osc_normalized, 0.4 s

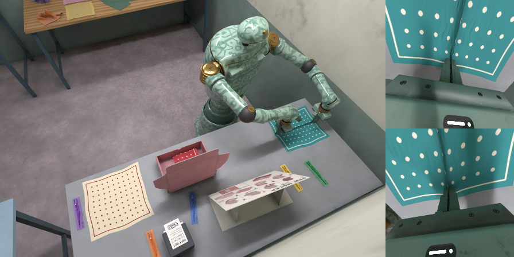R 500 24 813, 0 1 -100, 96 -29 0, 2. L 581 286 813, 0 -1 -100, -95 30 0, 2. Base. Camera 790 -892 2039, -44 33 -84, 60 80 1

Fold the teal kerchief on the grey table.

[0.000, -0.003, 0.155, 0.000, 0.000, 0.000, 0.98, -0.003, 0.000, 0.153, 0.000, 0.000, 0.000, 1.00, 0.000, 0.000, 0.000]
